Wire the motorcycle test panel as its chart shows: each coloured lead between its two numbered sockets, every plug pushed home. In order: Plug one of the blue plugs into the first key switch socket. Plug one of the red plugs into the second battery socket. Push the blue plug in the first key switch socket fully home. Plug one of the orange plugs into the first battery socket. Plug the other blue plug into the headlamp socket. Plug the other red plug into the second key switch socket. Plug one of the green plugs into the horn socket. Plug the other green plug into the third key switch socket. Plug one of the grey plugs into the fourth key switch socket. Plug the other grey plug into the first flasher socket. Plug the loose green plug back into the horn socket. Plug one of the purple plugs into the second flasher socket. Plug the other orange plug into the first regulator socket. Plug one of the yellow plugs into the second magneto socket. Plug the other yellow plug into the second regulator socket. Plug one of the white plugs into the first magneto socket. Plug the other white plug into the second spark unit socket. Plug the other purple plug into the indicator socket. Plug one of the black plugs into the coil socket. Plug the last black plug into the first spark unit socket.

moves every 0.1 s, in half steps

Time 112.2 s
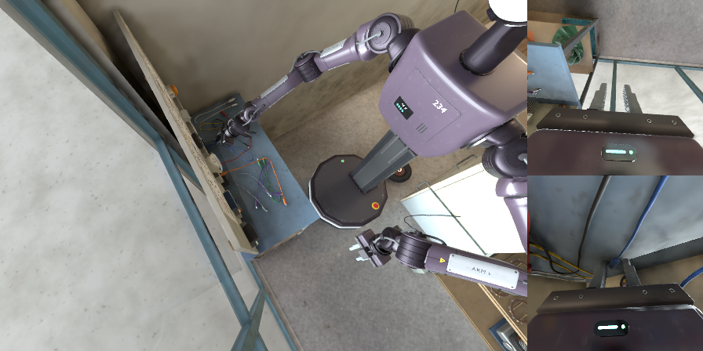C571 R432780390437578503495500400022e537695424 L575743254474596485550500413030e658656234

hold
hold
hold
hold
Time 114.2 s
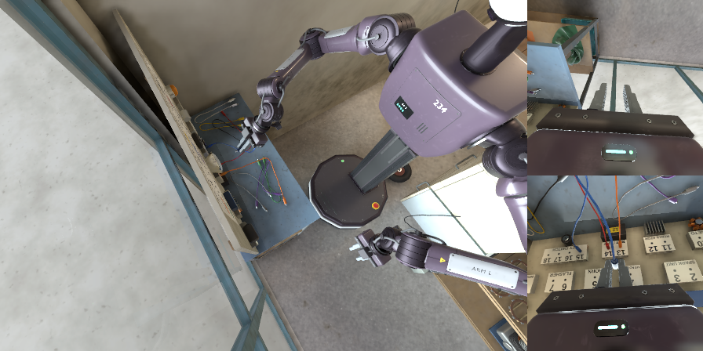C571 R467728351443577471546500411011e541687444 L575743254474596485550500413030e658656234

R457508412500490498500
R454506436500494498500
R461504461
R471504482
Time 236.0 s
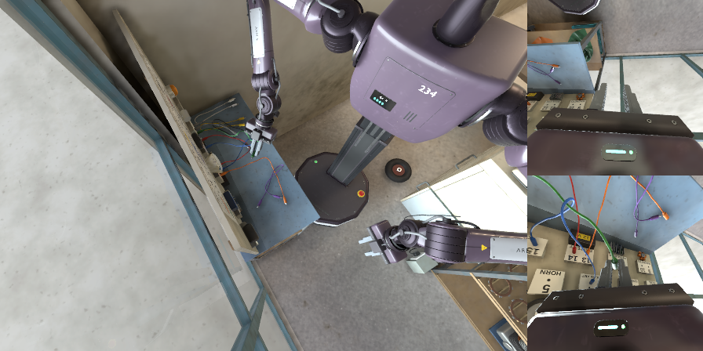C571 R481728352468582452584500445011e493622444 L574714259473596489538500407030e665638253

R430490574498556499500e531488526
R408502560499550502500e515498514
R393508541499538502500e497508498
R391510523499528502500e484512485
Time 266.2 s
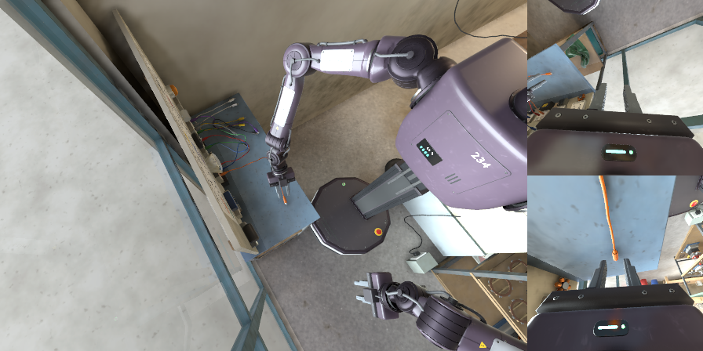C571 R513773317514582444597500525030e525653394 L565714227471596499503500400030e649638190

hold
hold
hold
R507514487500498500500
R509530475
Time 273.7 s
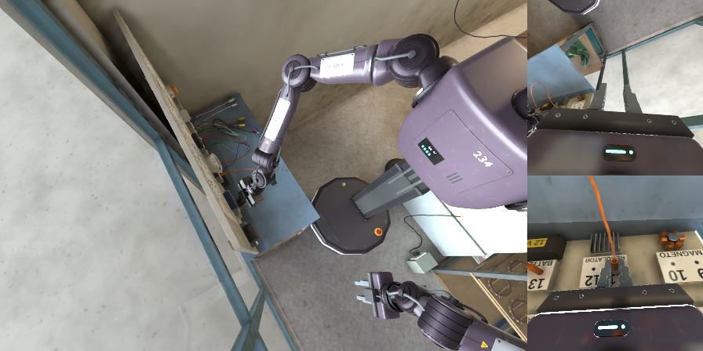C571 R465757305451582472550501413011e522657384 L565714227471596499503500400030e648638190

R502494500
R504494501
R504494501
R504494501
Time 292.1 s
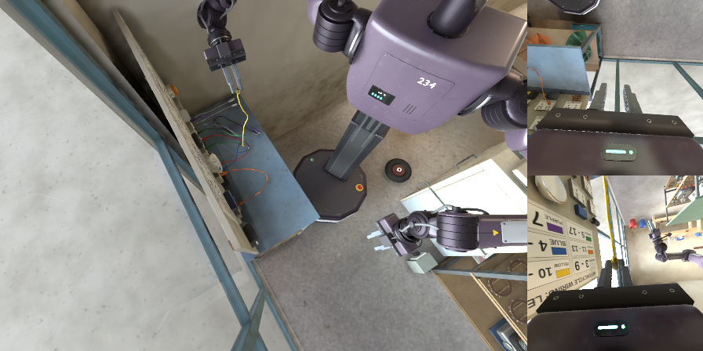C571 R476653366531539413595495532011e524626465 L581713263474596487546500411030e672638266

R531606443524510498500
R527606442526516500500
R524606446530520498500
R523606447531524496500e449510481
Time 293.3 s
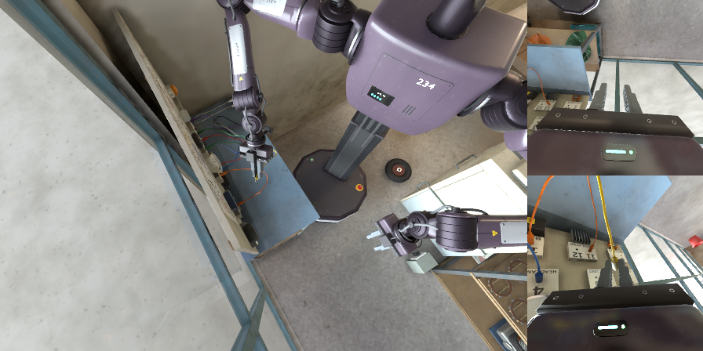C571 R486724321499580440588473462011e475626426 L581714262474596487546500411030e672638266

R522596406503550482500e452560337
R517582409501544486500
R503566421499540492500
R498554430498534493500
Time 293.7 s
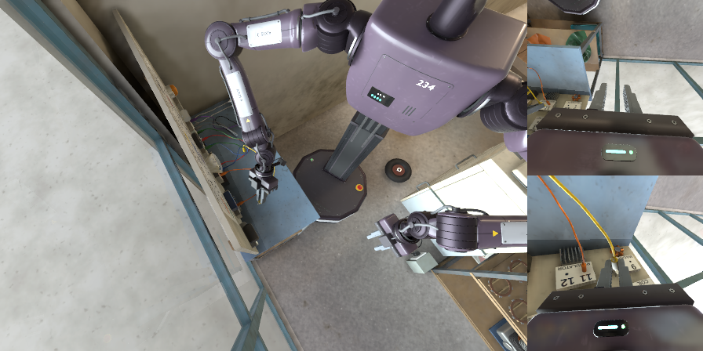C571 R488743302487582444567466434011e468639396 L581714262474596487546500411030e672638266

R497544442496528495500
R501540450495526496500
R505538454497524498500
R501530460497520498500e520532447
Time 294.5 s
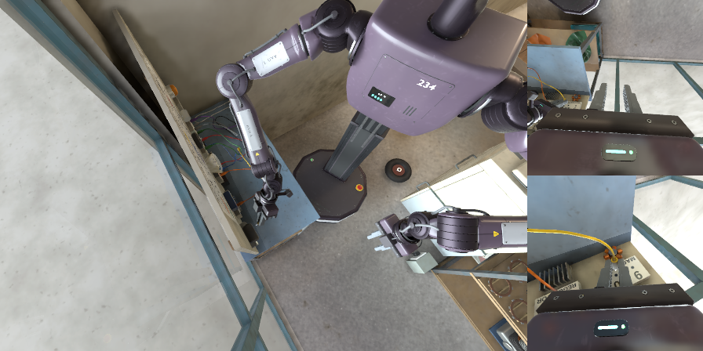C571 R486757284476581446545461420011e474651376 L581714262474596487546500411030e672638266

hold
hold
hold
hold
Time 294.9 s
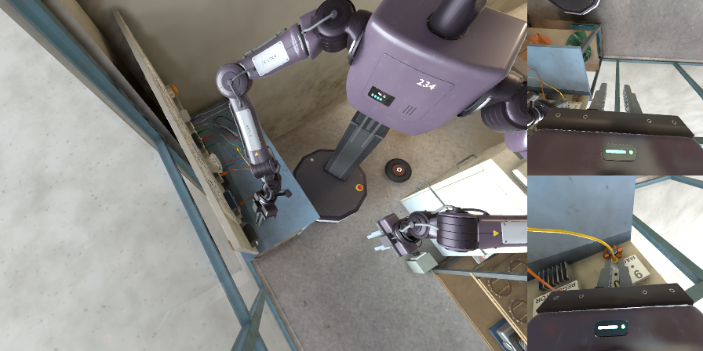C571 R486756284476581446546461420011e474651376 L581714263474596487546500411030e672638266

hold
R499500502
R498500503
hold
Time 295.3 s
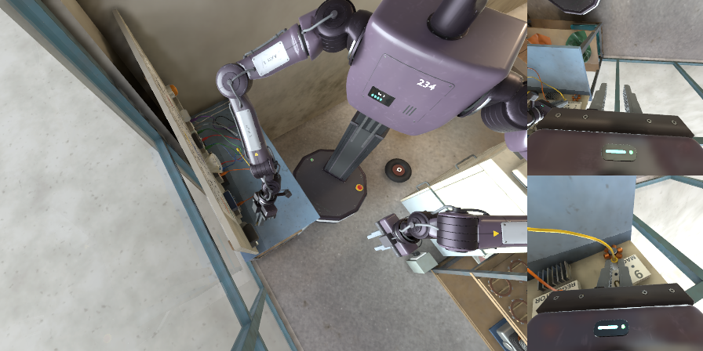C571 R486757284476581446546461420011e474651376 L581714263474596487546500411030e672638266

hold
hold
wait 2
R494500498
R488502493
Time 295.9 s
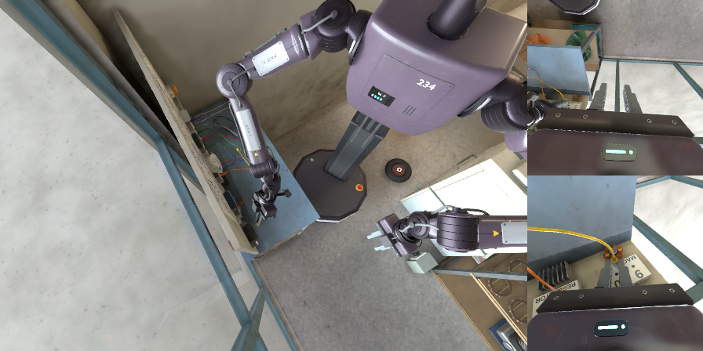C571 R485757284476581446546461420011e474651376 L581714263474596487546500411030e672638266

R483500492502500501500
R482498491
R483498489
R485498493
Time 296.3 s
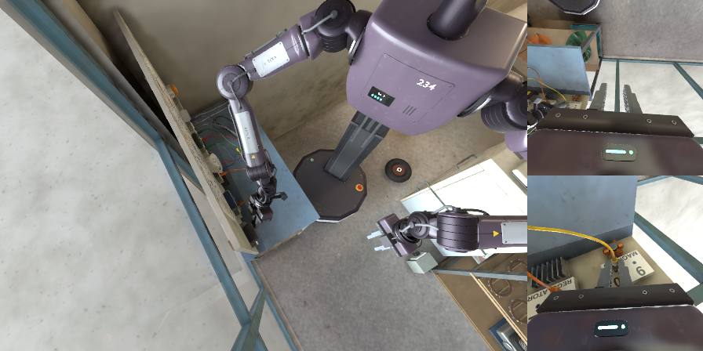C571 R481757282475581447546462420011e474652375 L581714263474596487546500411030e672638266

R488498496
R486498495
R485498493
R482498491
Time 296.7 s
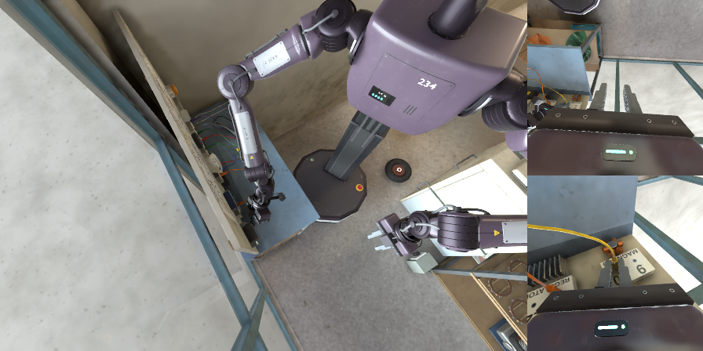C571 R480757281476582447546462420011e475652374 L582714263474596486546500411030e672638266

R480498490
R479498489
R479498489
hold
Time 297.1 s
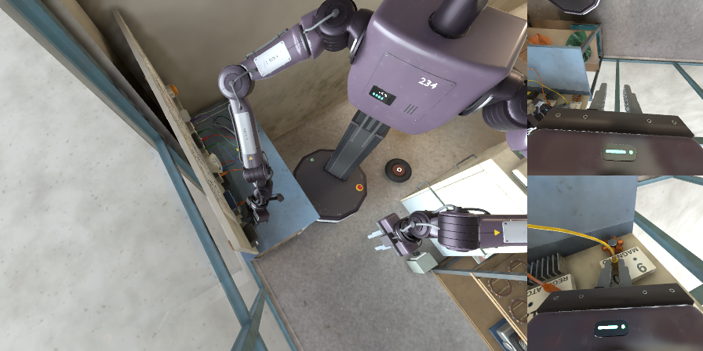C571 R478757280476582448546462420011e475652374 L582714263474596487546500411030e672638266

hold
hold
R485496493501502496500
R485496493503500490500e499490489
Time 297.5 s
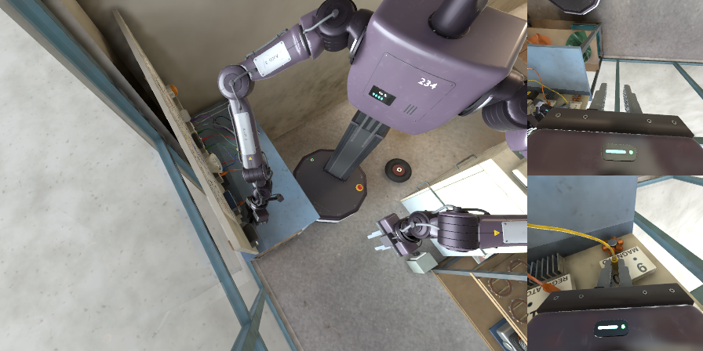C571 R478757280478583448545462419011e475652374 L582714263474596487546500411030e672638266

R482496494501494496500e498490493
R482498494495490506500e498498499
R482500494490494513500
R482500494489500517500
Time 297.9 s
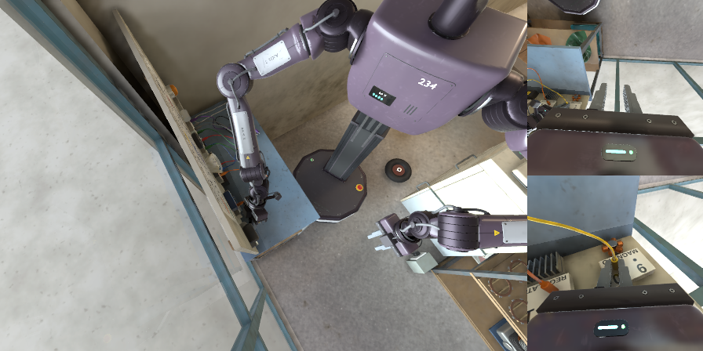C571 R478757280481582446551461423011e474650374 L582714263474596487546500411030e672638266

R483500492489510517500
R485498491490516513500
R485498491495518504500
R485496491500518497500
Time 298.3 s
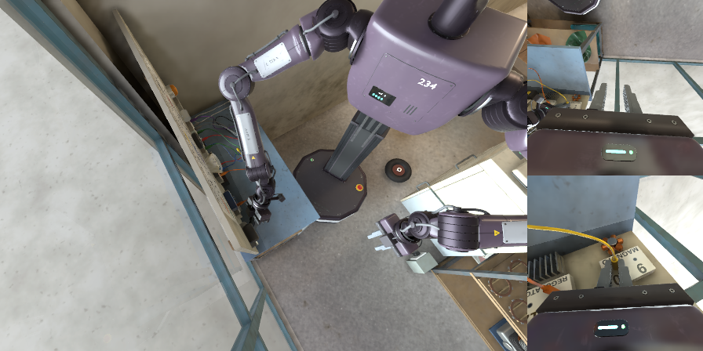C571 R479757280472579445547462420011e475653374 L582714263474596487546500411030e672638265

R483496492505512491500
R483494492504506488500
R482494494503496490500
R482496494502490494500
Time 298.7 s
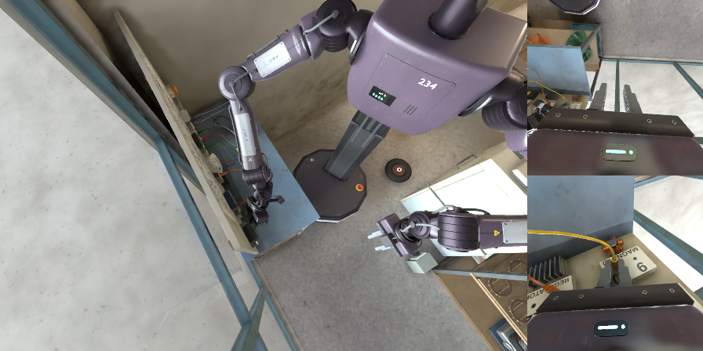C571 R479757280477583450541462417011e475652374 L582714263474596487546500411030e672638266

R482498494496494505500
R482498494490500513500
R482498494491502511500e502500494
R483498492495504506500
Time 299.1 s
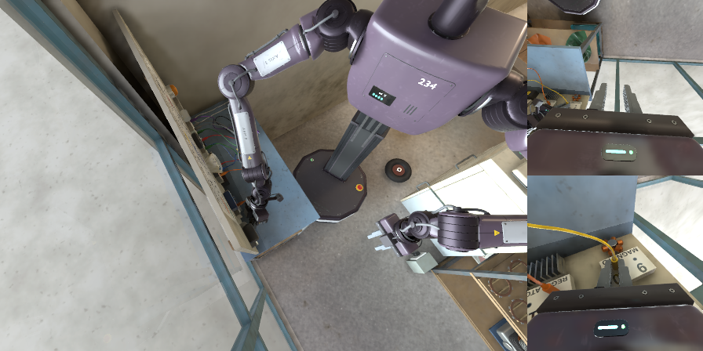C571 R478757280478582447546461420011e475652374 L582714263474596487546500411030e672638266

hold
hold
R493498500
R502498504
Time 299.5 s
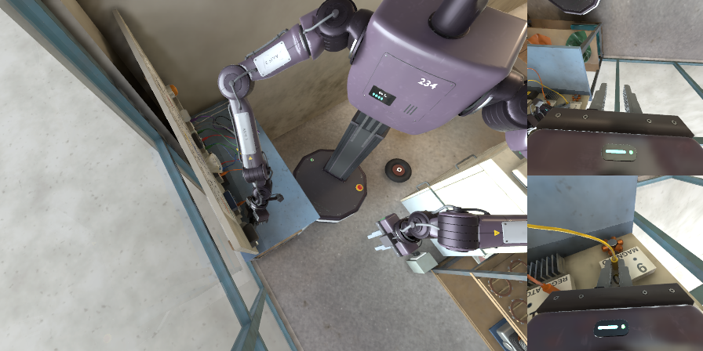C571 R478757280477582447546461420011e475652374 L582714263474596487546500411030e672638266

R504498505
hold
hold
hold
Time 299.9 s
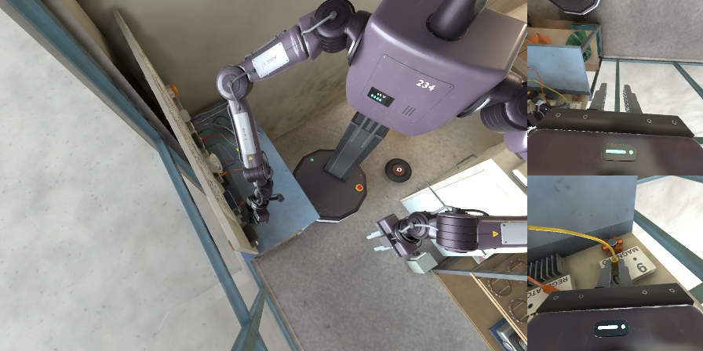C571 R478757280475581446546461420011e474652375 L581714262474596487546500411030e672638266

R504496505500500500513
hold
hold
hold
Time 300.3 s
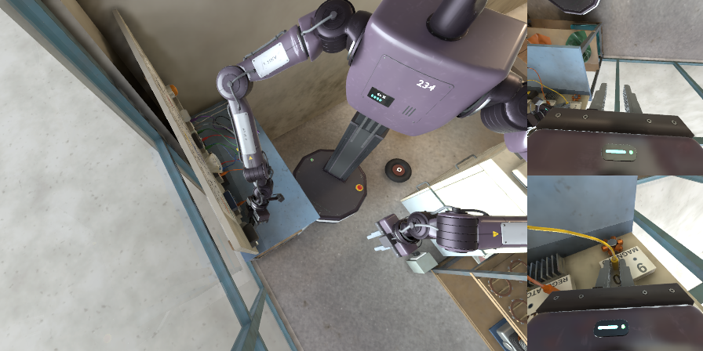C571 R479757280476581447546461420022e474652375 L581714262474596487546500411030e673638266

hold
hold
R502498501
R509486512
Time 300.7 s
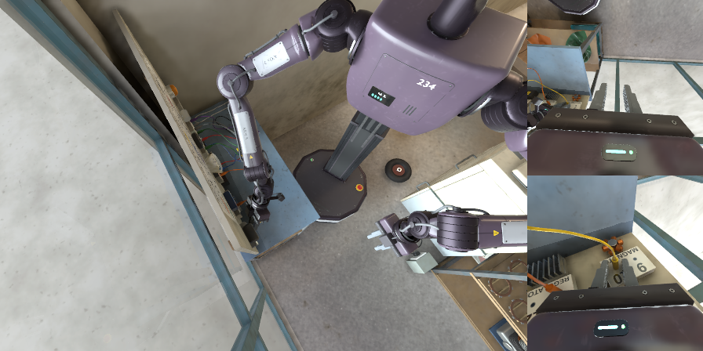C571 R479757281476581447546461420024e474652375 L581714263474596487546500411030e672638266

R520468526502500501506
R535452542506500505500
R549444548511500506500e488476516
R553448543515500509500e494480495
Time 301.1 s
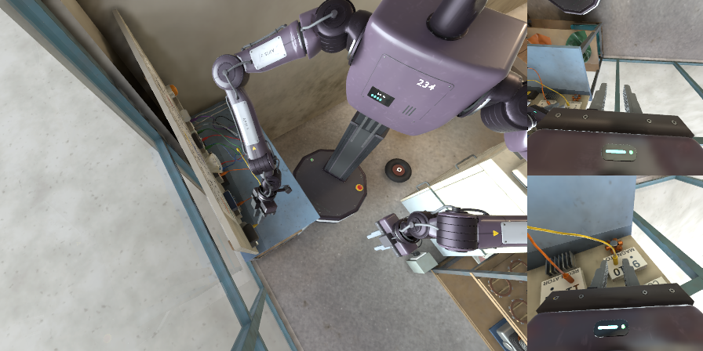C571 R486748288474583450547466419030e471647381 L581714263474596487546500411030e673638266

R548458532520500513500e505504481
R535470520517500511500e511522486
R523482513512500507500e512526491
R513490510e509518495
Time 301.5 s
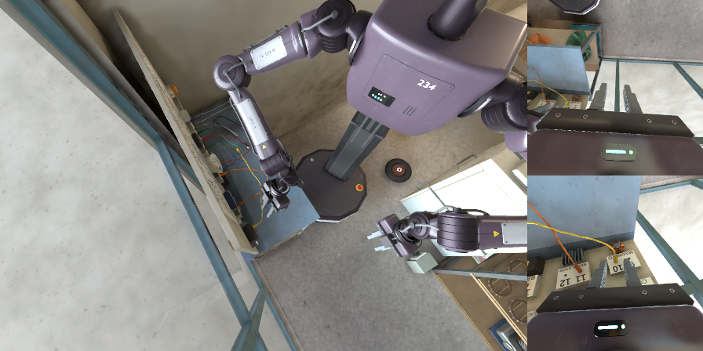C571 R494740293467586460549479415030e473650379 L581714262474596487546500411030e672638266

R505496506
hold
hold
hold
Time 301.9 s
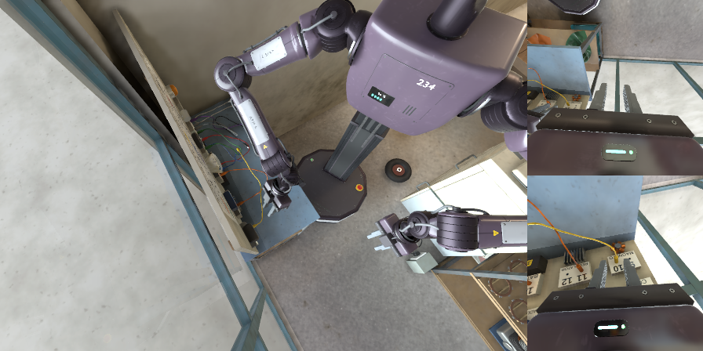C571 R495740294467586461549480415030e473650379 L581714263474596487546500411030e672638266

R502500501e509524512
Re516546528
Re522552534
R502498501500500500500e529566545
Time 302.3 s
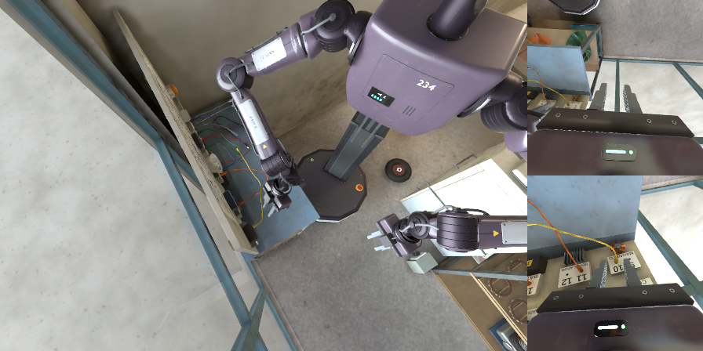C571 R495740293467586461549480415030e474653381 L581714263474596487546500411030e672638266

Re542586560
R495502509e539568551
Re533548533
Re535546530
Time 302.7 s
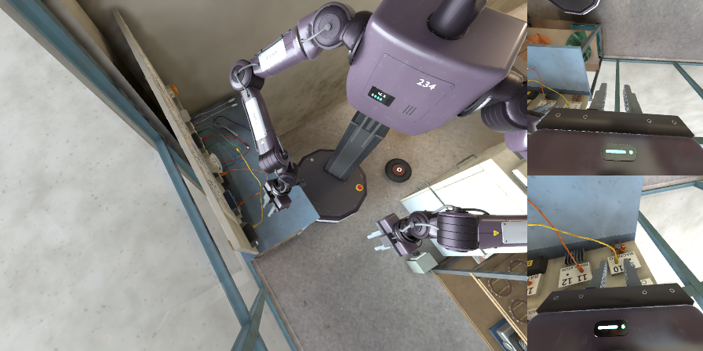C571 R495740294467586461549480415030e482668392 L581714263474596487546500411030e673638266

Re538544529
Re540542526
Re542540525
Re543538523
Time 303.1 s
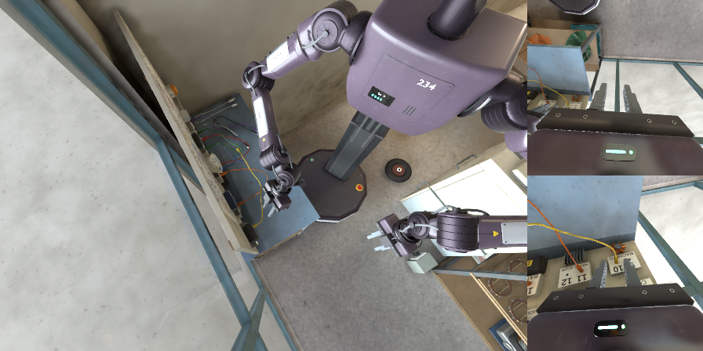C571 R495740293467586461549480415030e491678399 L581714263474596487546500411030e672638266

Re545536520
Re547534518
Re546530515
Re543526513
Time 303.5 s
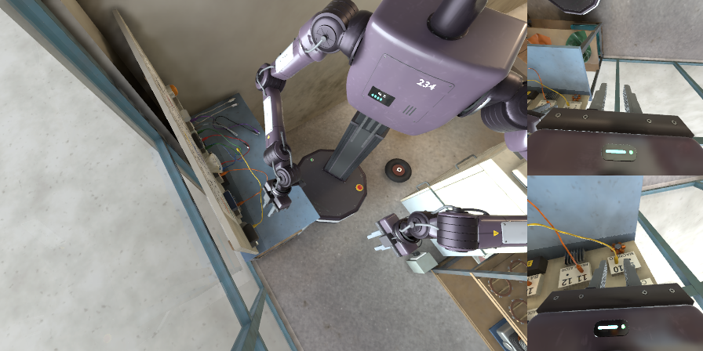C571 R495740293467586461549480415030e501685403 L581714263474596487546500411030e672638266

hold
hold
R499498502
hold
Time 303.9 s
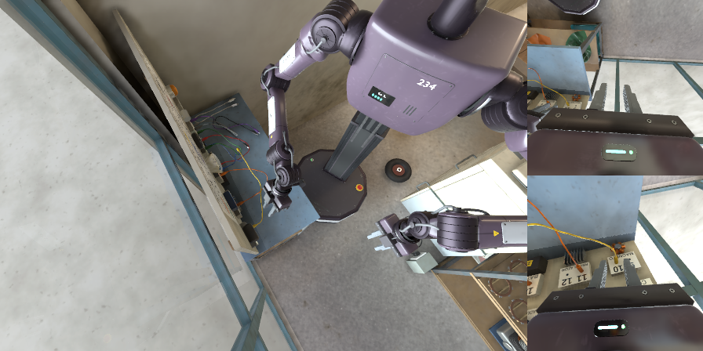C571 R495740293467586461549480415030e504687404 L582714263474596487546500411030e672638266

hold
R498502519503512500495
R496506538505524496500
R493512558508538493500
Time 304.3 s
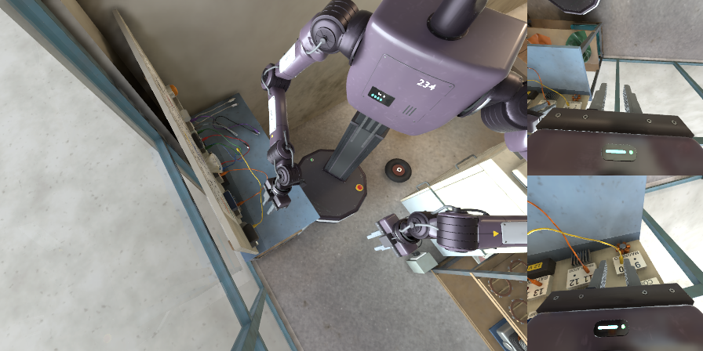C571 R494741297465587466541482411030e505687406 L581714262474596487546500411030e672638266

R489514573510548493500
R487516579512554491500
R483516581511556489500
R482518579510556487500
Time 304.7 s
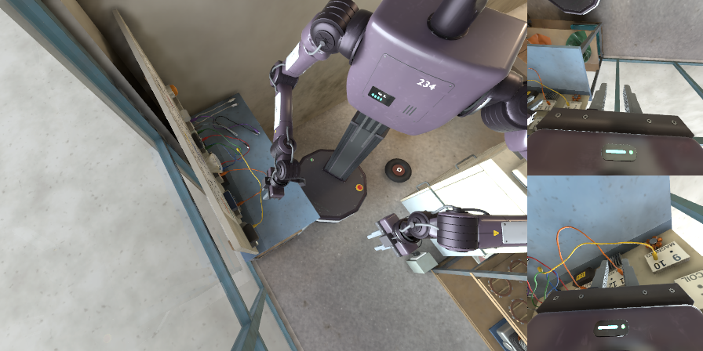C571 R492744311462591485507487401025e514690411 L581714263474596487546500411030e672638266

R479518577508556486500
R472518572505558486500
R469516570504558485500
R466516567502556484500
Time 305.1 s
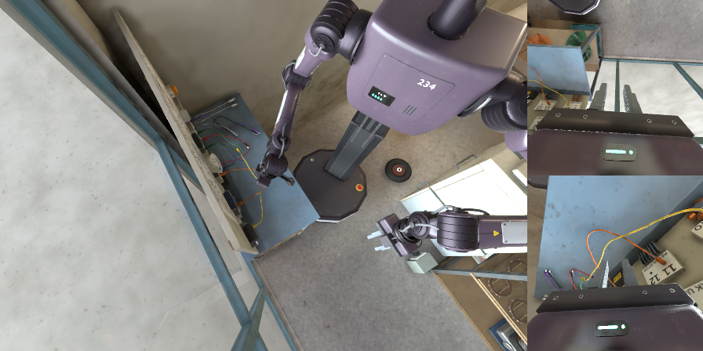C571 R486748329472596506458494409025e527694413 L581714263474596487546500411030e672638266

R467520563501554486500
R471534551500542490500
R476546537500530493500
R483542522500516497500
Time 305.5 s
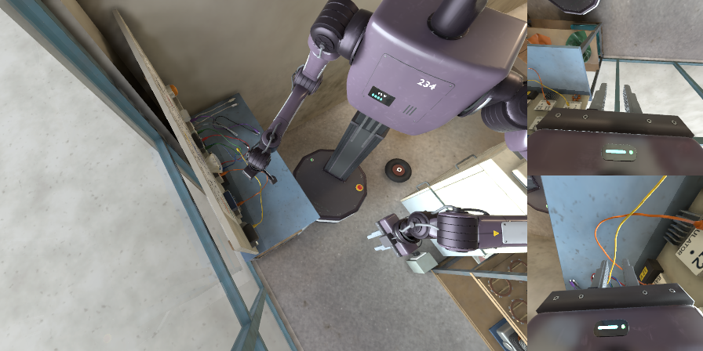C571 R479756341485598514431500428025e535696410 L581714263474596487546500411030e672638266

R493530510
R498516506
hold
R500498500500500500500
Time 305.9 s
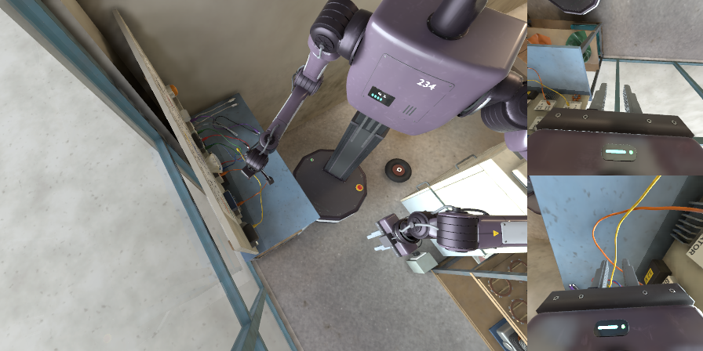C571 R478761342485598514429499430025e536696410 L581714263474596487546500411030e672638266

R500498500
R499502502
R494514508
R490526513
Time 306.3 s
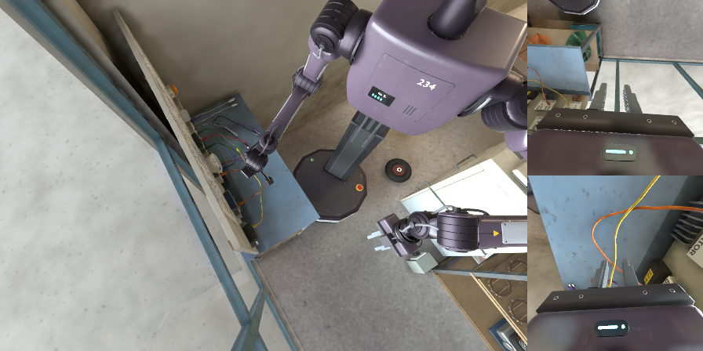C571 R478762342486598514429500430025e535696410 L581714263474596487546500411030e672638266

R489530514501500498500
R491530511
R495526506
R500522503
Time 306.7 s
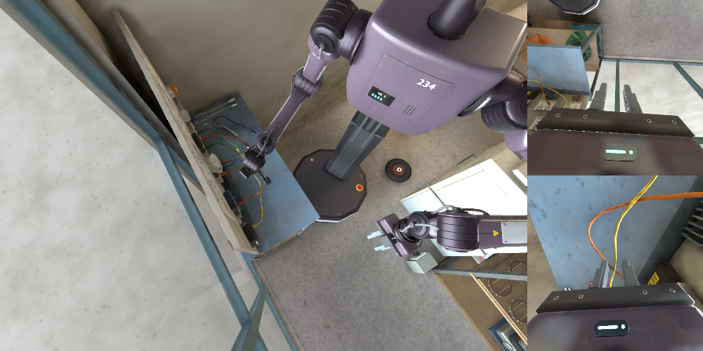C571 R476768344486598515429501430025e535696408 L581714263474596487546500411030e672638266

R502512501
hold
hold
R500498503500500500475
hold
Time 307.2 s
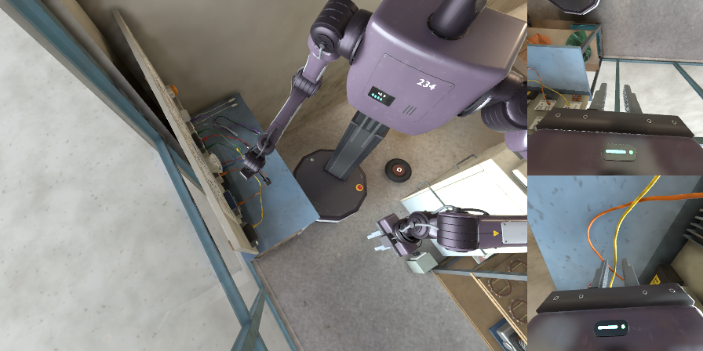C571 R476770344486598515429501430025e535696408 L581714263474596487546500411030e672638266

hold
hold
hold
hold
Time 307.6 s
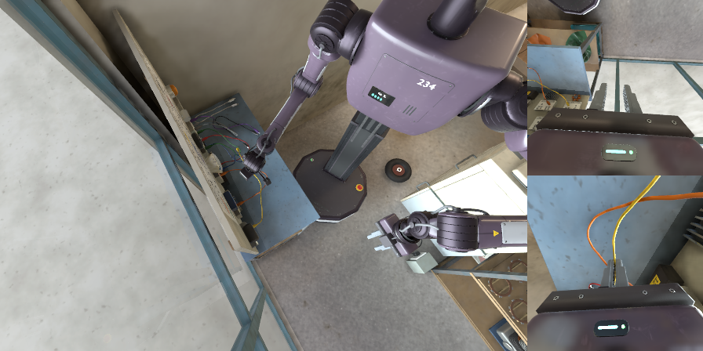C571 R476770344486598515429501430002e535696408 L581714263474596487546500411030e672638266

hold
hold
R504478498
R506456495
R509444492
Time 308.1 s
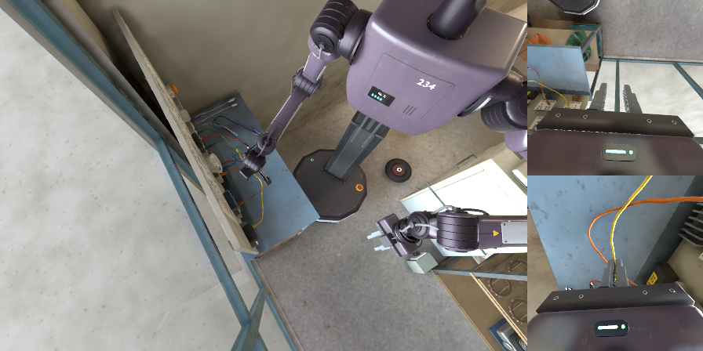C571 R476765343486598514429500430002e535696409 L581714263474596487546500411030e672638266

R509442492
R510440493
R513440493
R515440491
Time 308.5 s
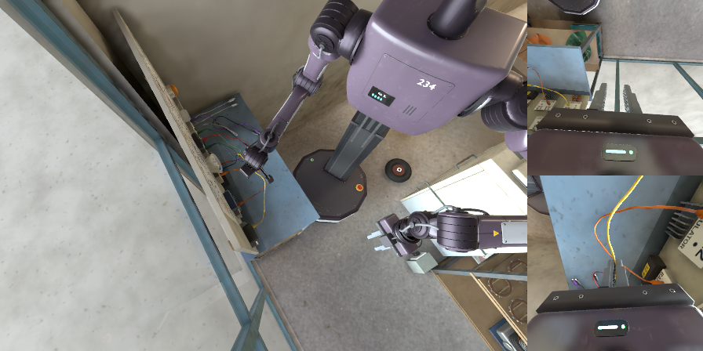C571 R479752341486598515429500430002e535696410 L581714263474596487546500411030e672638266

R517442491
R523442490e500502493
R527444488
R529446489
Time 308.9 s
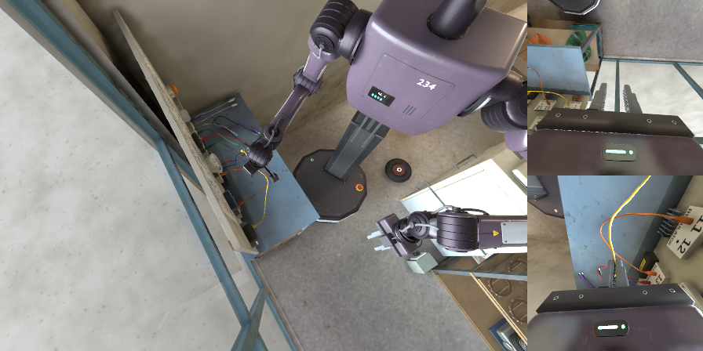C571 R483740338486598515429500430002e535696409 L581714263474596487546500411030e672638266

R529448489
R523458490
R515470494
R508484499
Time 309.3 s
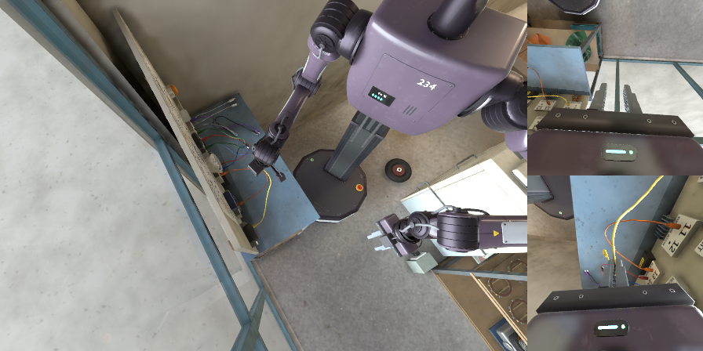C571 R488730336486598515429500430002e534696408 L581714263474596487546500411030e672638266

hold
hold
hold
hold
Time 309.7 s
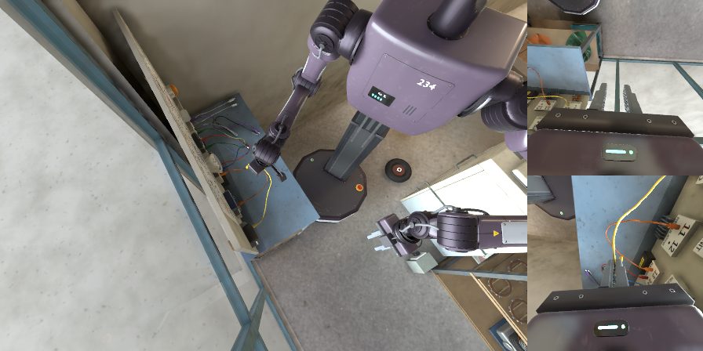C571 R489730336486598515429501430002e534696408 L581714263474596487546500411030e672638266

hold
hold
hold
hold
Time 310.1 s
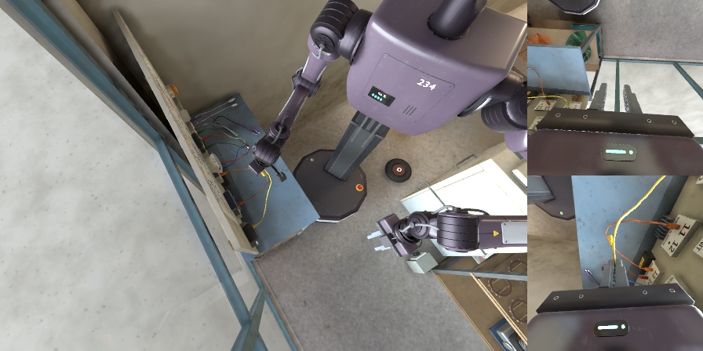C571 R489730336486598515429501430002e534696408 L581714263474596487546500411030e672638266

hold
hold
hold
hold
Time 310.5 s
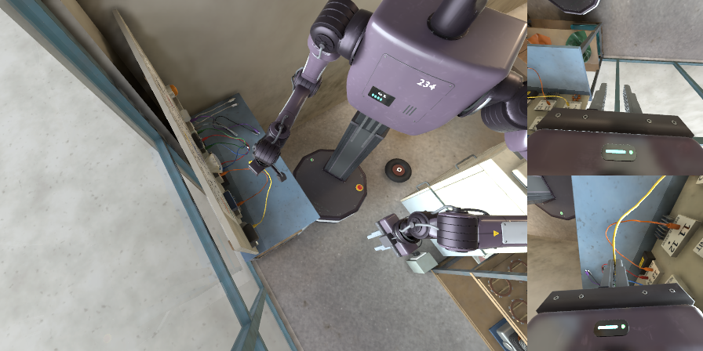C571 R489730336486598515429501430002e534696408 L581714263474596487546500411030e672638266

hold
hold
R520500503495504496500
R539502505492510494500
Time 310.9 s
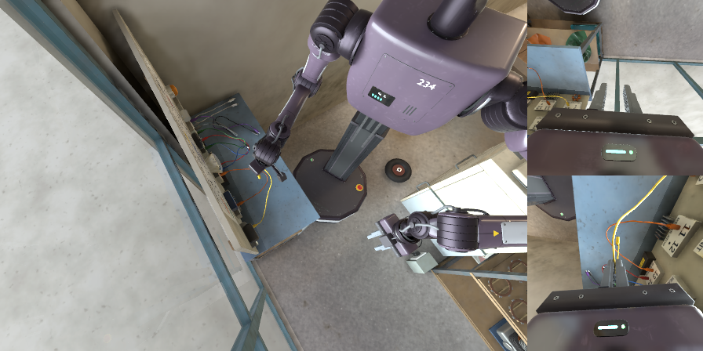C571 R489730336487598514429501430002e535696408 L581714263474596487546500411030e672638266

R551502506492514494500
R555502507492516494500
R554504506490516493500
R550508503492514491500
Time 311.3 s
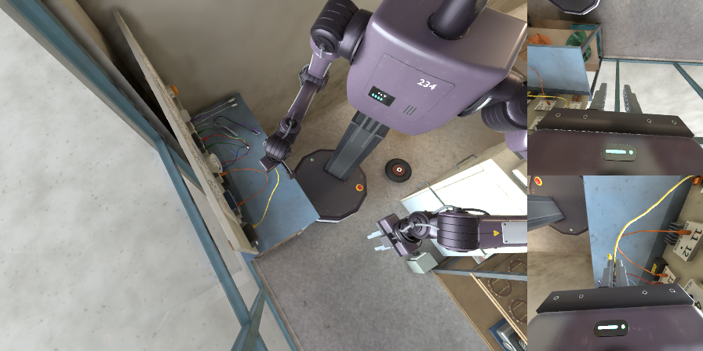C571 R501731337493599509422500438002e542695413 L582714263474596487546500411030e672638266

R545522497492510494500
R539538492494508495500
R530550488494504495500
R521556483
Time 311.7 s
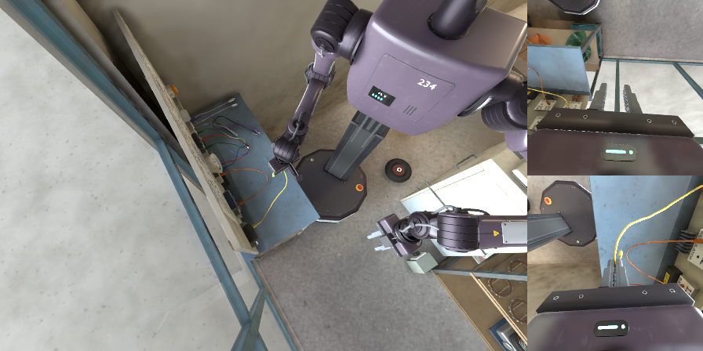C571 R510739334498600503417501444002e547694415 L582714263474596487546500411030e672638266

R516560482497500498500
R515560481497500498500
R517556478496500499500
R517554475
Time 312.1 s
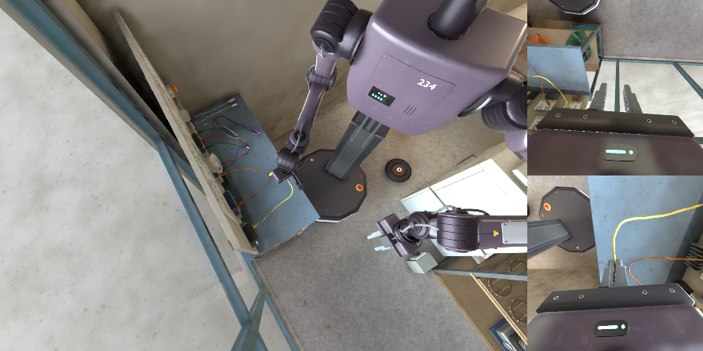C571 R514752330500600502417501444002e548695413 L581714262474596487546500411030e672638266

R517554475497500500500
R518554473
R520552470498500499500
R520552470
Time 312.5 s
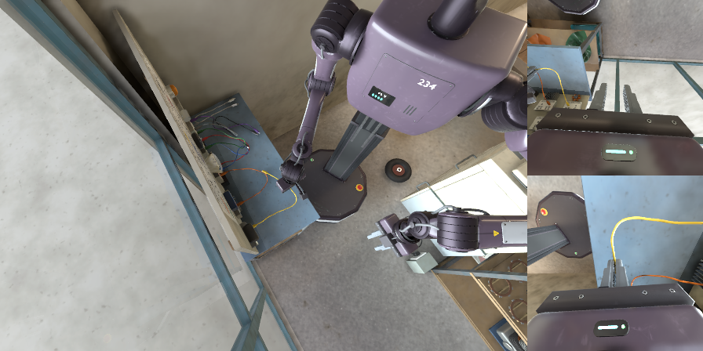C571 R518764323500600501417501444002e547696407 L582714263474596487546500411030e672638266

R520550467
R519548469
R515544477
R511538483
